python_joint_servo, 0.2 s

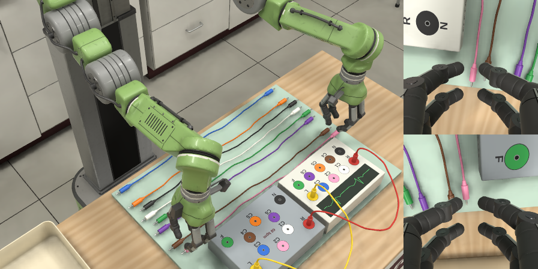R joints 3 40 25 34 36 -123 42, 665 -263 88, -1 -12 -99, 100 -7 0, 17, tips 18 -17 147, 18 16 146, -18 17 147, -18 -17 147. L joints 7 39 35 21 42 -116 37, 666 258 86, 0 -5 -100, -100 -10 0, 17, tips 18 17 147, 18 -16 147, -18 -17 146, -18 17 147. Torso joints 788. Base. Camera 1128 -628 1082, -50 44 -75, 67 75 -1
right.servo_j([0.060, 0.701, 0.433, 0.599, 0.621, -2.144, 0.737])
right.gripper.move(0.017)
right.move_thumb(0.018, -0.017, 0.147)
right.move_index(0.018, 0.016, 0.146)
right.move_middle(-0.018, 0.017, 0.147)
right.move_ring(-0.018, -0.017, 0.147)
left.servo_j([0.126, 0.679, 0.608, 0.364, 0.728, -2.024, 0.652])
left.gripper.move(0.017)
left.move_thumb(0.018, 0.017, 0.147)
left.move_index(0.018, -0.016, 0.147)
left.move_middle(-0.018, -0.017, 0.146)
left.move_ring(-0.018, 0.017, 0.147)
torso.move(0.788)
base.move(0.000, 0.000, 0.000)

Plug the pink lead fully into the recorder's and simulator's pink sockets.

right.servo_j([0.051, 0.661, 0.386, 0.644, 0.521, -2.068, 0.622])
right.move_index(0.018, 0.016, 0.147)
right.move_middle(-0.018, 0.016, 0.147)
left.servo_j([0.114, 0.658, 0.551, 0.400, 0.659, -1.965, 0.542])
left.move_ring(-0.018, 0.017, 0.146)
